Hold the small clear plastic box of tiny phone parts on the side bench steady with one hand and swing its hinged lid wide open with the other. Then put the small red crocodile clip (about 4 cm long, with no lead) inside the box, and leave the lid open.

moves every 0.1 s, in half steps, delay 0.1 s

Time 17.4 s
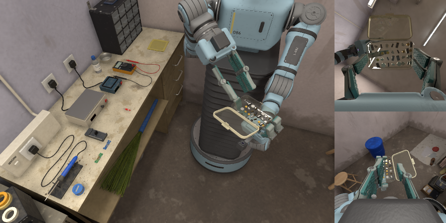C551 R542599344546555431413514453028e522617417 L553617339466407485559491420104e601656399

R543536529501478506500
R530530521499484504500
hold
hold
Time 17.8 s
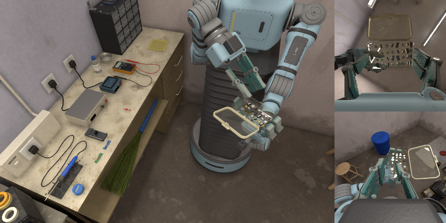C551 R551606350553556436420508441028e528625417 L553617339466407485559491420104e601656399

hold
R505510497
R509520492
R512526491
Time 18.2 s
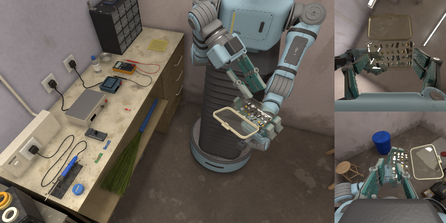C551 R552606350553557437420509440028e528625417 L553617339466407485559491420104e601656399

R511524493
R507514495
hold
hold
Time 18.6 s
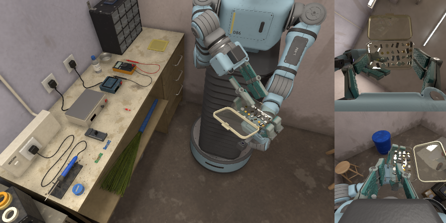C551 R554611348553557437420509440028e530629417 L553617339466407485559491420104e601656399

R499500502500500500472
hold
hold
R502498501
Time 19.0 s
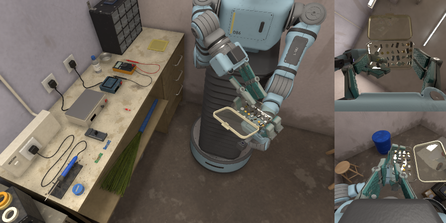C551 R553611348553557437420509440002e530629417 L553617339466407485559491420104e601656399

R502498501
hold
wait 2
L500502500501500498516
hold
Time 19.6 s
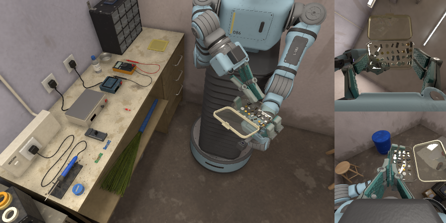C551 R554611348553557437420509441001e530629417 L553617339466407485559491420104e601656399

hold
hold
hold
hold
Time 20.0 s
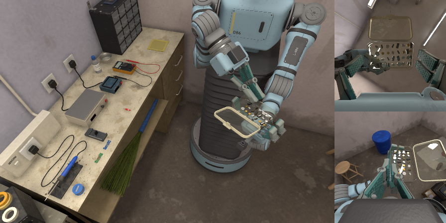C551 R554611348553557437420509440001e530629417 L553617339466407485559491420120e602657399

L505506504
L513518510
L525532517
L541542522
R493502502500504500500 L554542525
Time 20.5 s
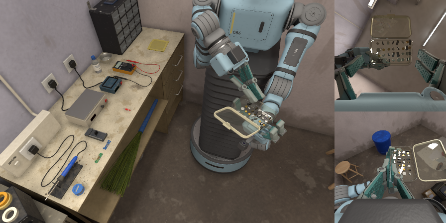C551 R554611348553557437420509440001e530629417 L555621341465407484559491420120e603661401

R479504504502508501500 L563540524
R461514508502514501500 L564534522
R445528512502520501500 L564530519
R432544515503524502500 L566526519
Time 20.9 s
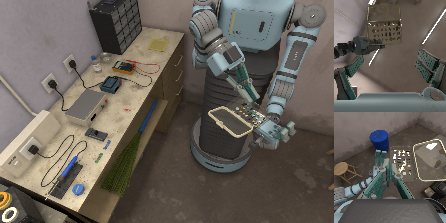C551 R548613349548557434416509446001e528633418 L569630346465408484559491420120e614674410

R426558516503526502500 L570524517
R427568519503524502500 L565520515
R427572522502522504500 L554514512498500503500
R425574525503522505500 L538510507
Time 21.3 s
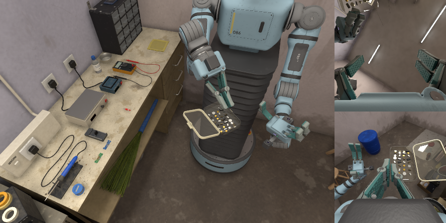C551 R533625353535558427408508462001e522646424 L583635349465408484559491420120e624679414

R428572527505520504500 L516504502
R428572530503518502500
R430570531503518502500
R430568534503516502500
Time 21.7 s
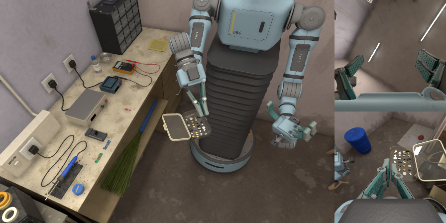C551 R518640359524560423403507475001e515659434 L586636350465407485559491420120e625679414

R430566537503516502500 L502498501
R432564538502516501500
R434560539502516501500
R434558542503516502500
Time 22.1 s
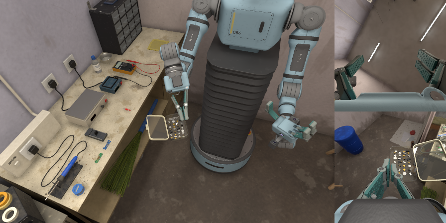C551 R503654366515561422401507487001e505668448 L586635350466407485559491420120e625679414

R433558544503516502500
R434556545502514501500
R436554546502514501500
R435552548500514503500
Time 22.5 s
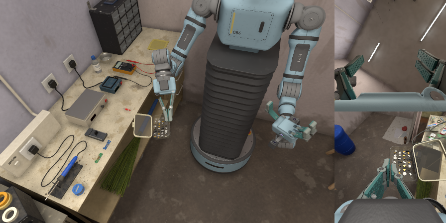C551 R491664374507562422400506496001e497671461 L586636350466407485559491420120e625679414

R437548548502514504500
R439548546503514502500
R440548547502514501500
R439546549502514501500
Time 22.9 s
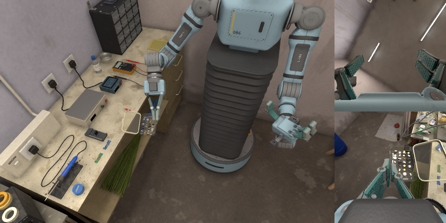C551 R476676385498563422400505507001e487670483 L586635350466407485559491420120e625679414

R441544550502514501500
R443544547502514501500
R445544548502514504500
R449542546502514504500
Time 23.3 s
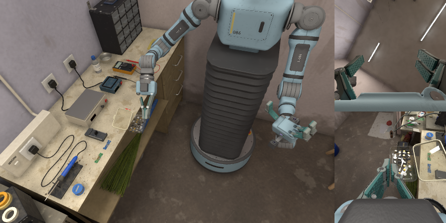C551 R463686395490563423401504516001e482665498 L586635350466407485559491420120e625679414

R450540545502514501500
R451538543502514501500
R451540543503514502500
R454540543503514502500
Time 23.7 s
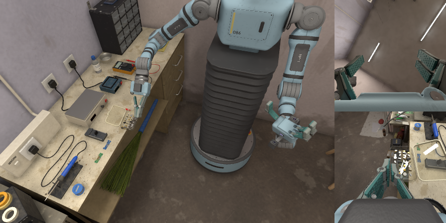C551 R453694405482563425403503526001e479660507 L586635350466407485559491420120e625679414

R458540541502514501500
R462540536500516503500
R467542533502516504500
R472544529503512502500
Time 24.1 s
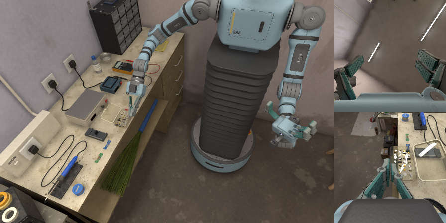C551 R445702412475564427406502534001e480659510 L586635350466407485559491420120e625679414

R476546524502508501500
R481544518
R489542511
R495530506
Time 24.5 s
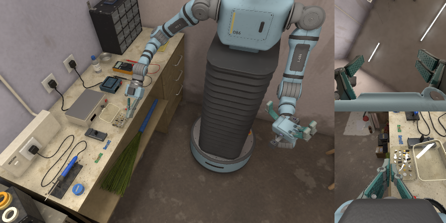C551 R440711417470564429408501540001e482662511 L586635350466407485559491420120e625679414

R500514503
hold
hold
hold
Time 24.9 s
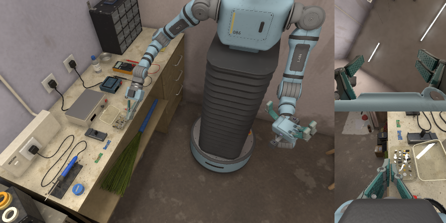C551 R439716418470564430408500540001e484664510 L586635350466407485559491420120e625679414

R500506500
R500512500
R500514500
R500514500
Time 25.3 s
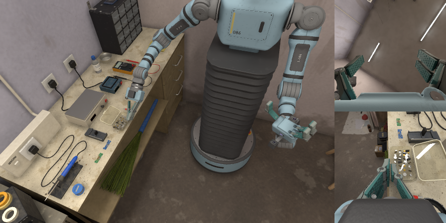C551 R439717418470564430408501540001e485665509 L586635350466407485559491420120e625679414

hold
R500502500500500500518
hold
hold
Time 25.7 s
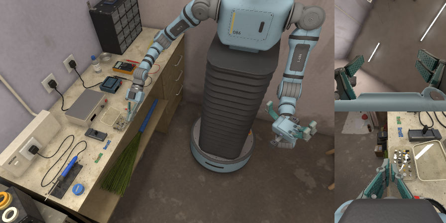C551 R439719418470564430408501540010e486666509 L586635350466407485559491420120e625679414

hold
hold
hold
R500488503502506497500
R498478506505512491500
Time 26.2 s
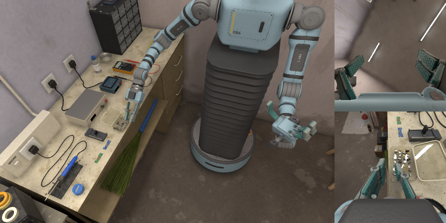C551 R439718418469565430409501541024e485666509 L586635350466407485559491420120e625679414

R496476512509524482500
R495478516513536477511
R493480522515542474500
R492484527517544472500
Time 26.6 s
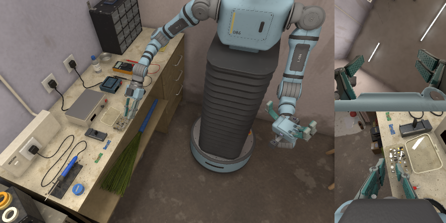C551 R438713421466575443421510561035e482662508 L586635350466407485559491420120e625679414

R492488529517546468500
R491492531516546470500
R490496533516544470500
R493500532518544471500
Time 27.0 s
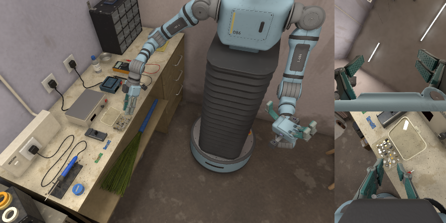C551 R436711427467586462445516582035e479660505 L586635350466407485559491420120e625679414

R493504532519544469500
R493506532517546468500
R494508531516546470500
R495512526518544471500
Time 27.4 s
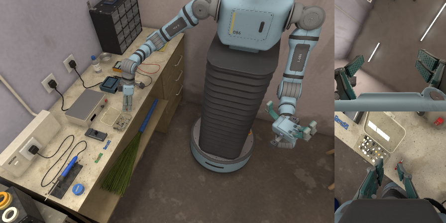C551 R434712434480597484482513597035e477660495 L586635350466407485559491420120e625679414

R497516520518544471500
R500518516517542472500
R501518511513532480500
R502518507508522486500
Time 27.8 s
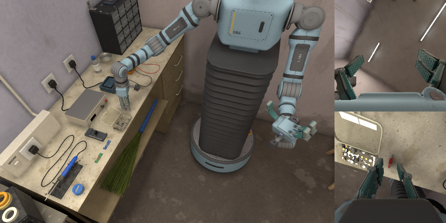C551 R434716438496600497510504599035e477660485 L586635350466407485559491420120e625679414

hold
R502504501
R500500500502500501500
hold
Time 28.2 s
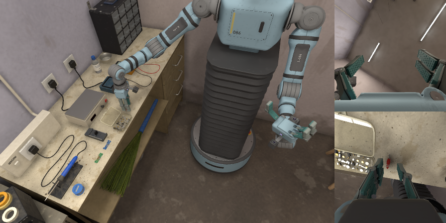C551 R434718439500600500517500599035e477659481 L586635350466407485559491420120e625679414

R500500500500500500500
hold
hold
R500502497500508500491
R499504494500516500500
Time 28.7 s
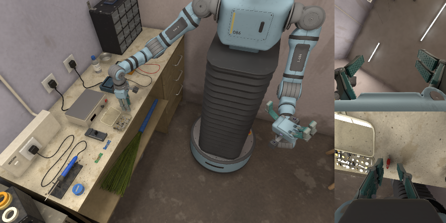C551 R434718439500600500517500599035e477659480 L586635350466407485559491420120e625679414

R499508494500520500500
R499510494500522500500
R501516496
R500520497500506500500
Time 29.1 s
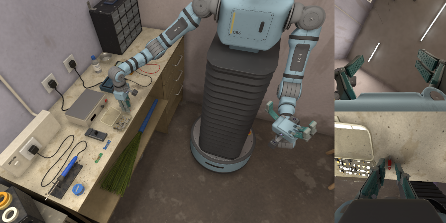C551 R433720437500600500532500595026e478659478 L586635350466407485559491420120e625679414

R500514500
hold
hold
R500500500500500500482
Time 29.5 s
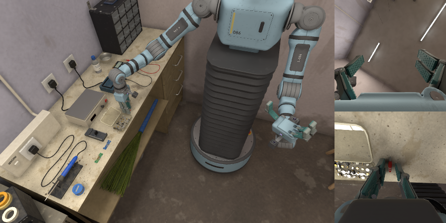C551 R433722437500600500532500595026e478660477 L586635350466407485559491420120e625679414

hold
hold
hold
hold
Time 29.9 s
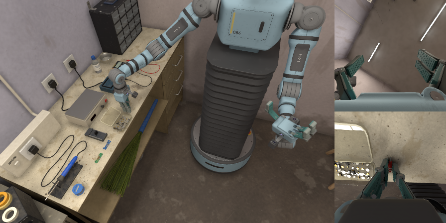C551 R433722437501600500532500595009e478660477 L586635350466407485559491420120e625679414

hold
R500480497500498500497
R499462494500494500500
R499458489502476501500
R498464486502458501500
R498470480502448501500
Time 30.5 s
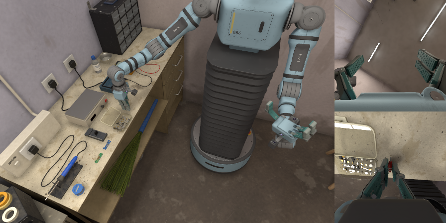C551 R433715436500600501521499598009e477658476 L586635350466407485559491420120e625679414

R497476478502444501500
R498482473502444501500
R498486470503446502500
R496492469503446502500
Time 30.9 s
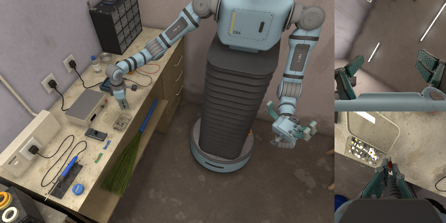C551 R433711431498600501481498598009e477656470 L586635350466407485559491420120e625679414

R496496469503446502500
R496500469502444501500
R497502472502444501500
R495504473503446502500
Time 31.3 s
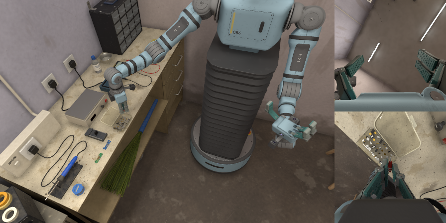C551 R432710424497600502444496583009e478653462 L586635350466407485559491420120e625679414

R497508475502446504500
R497510478500444503500
R498510483502448501500
R499512489502460501500
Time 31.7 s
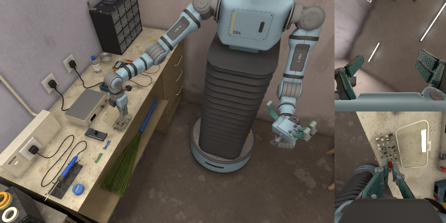C551 R431712420495600502419494559009e479651458 L586636350466407485559491420120e625679414

R498510493500472503500
R500506497
R500502500500496500500
hold
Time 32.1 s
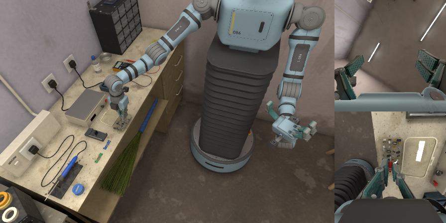C551 R431714418493600502408493539009e480651456 L586636350466407485559491420120e625679414

R500500500500500500500
hold
R500510500
R502518501
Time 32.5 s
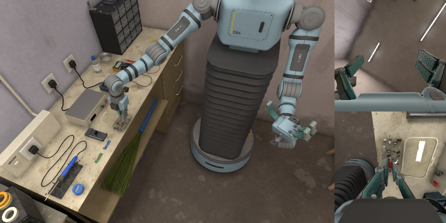C551 R431714418494600502408493539009e480650456 L586635350466407485559491420120e625679414

R502522501
R500522500
R500512500
R500504500500500500509
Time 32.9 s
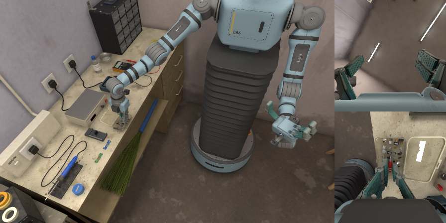C551 R431719418494600502408494539009e480649454 L586635350466407485559491420120e625679414

hold
hold
hold
hold
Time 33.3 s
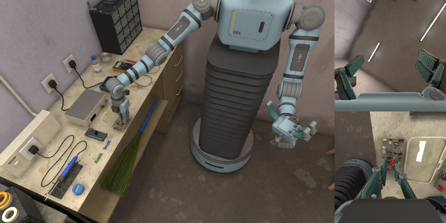C551 R431719418494600502408493539018e480649454 L586635350466407485559491420120e625679414

hold
R502482501
R503466502498500503500
R503458505492500514500
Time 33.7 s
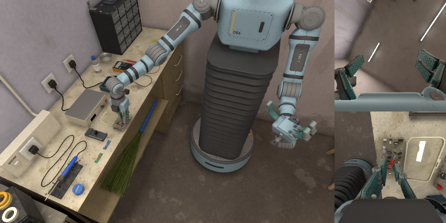C551 R431715418493600501408493539018e480652457 L586636350466407485559491420120e625679414

R508458509484500523500
R517454514479500530500
R525456517478500531540
R532458520478500531540
